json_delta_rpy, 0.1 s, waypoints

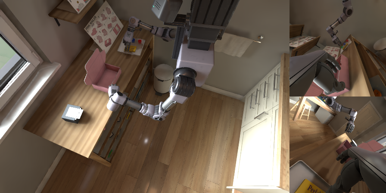R 520 -378 104, 21 8 -97, 5 99 9, 87, tips 15 -5 125, 25 98 126, 5 97 125, -11 40 67, -27 38 60. L 509 120 122, 33 -34 -88, -5 93 -38, 35, tips 15 -21 125, 23 -71 125, 5 -72 125, -13 -72 121, -33 -73 110. Base. Camera 144 721 1286, 10 -46 -88, -98 -18 -2

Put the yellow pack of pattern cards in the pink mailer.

{"right": {"position": {"x": 6.7, "y": -55.4, "z": -31.5}, "rotation": {"roll": -4.9, "pitch": 2.2, "yaw": 1.1}, "thumb": {"thumb_x": 0.1, "thumb_y": -0.1, "thumb_z": -0.1}, "index": {"index_x": -0.3, "index_y": -0.1, "index_z": 0.2}, "ring": {"ring_x": 0.1, "ring_y": 0.1, "ring_z": -0.4}, "little": {"little_x": 0.3, "little_y": 0.1, "little_z": -0.3}}, "left": {"position": {"x": 0.2, "y": 0.7, "z": 0.6}, "thumb": {"thumb_x": 0.0, "thumb_y": 0.2, "thumb_z": -0.5}, "index": {"index_x": -0.5, "index_y": 0.1, "index_z": -0.1}, "middle": {"middle_x": 0.0, "middle_y": 0.2, "middle_z": 0.1}, "ring": {"ring_x": 0.5, "ring_y": 0.8, "ring_z": -0.1}, "little": {"little_x": 0.1, "little_y": 0.1, "little_z": 0.1}}, "base": {"forward": -0.3, "left": -0.1, "turn_left": 0.0}}
